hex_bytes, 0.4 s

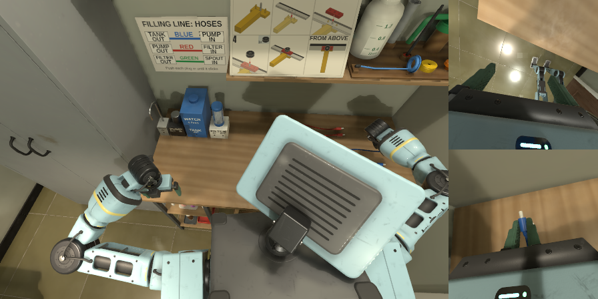R 720 915 536, 66 75 -4, -6 1 -100, 15. L -283 793 301, 0 100 0, 100 0 5, 110. Base. Camera 1030, -5 85 53, 100 6 0

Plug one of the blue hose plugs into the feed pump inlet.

932A67530BE586F3CEFFF800800800800800800000800800800
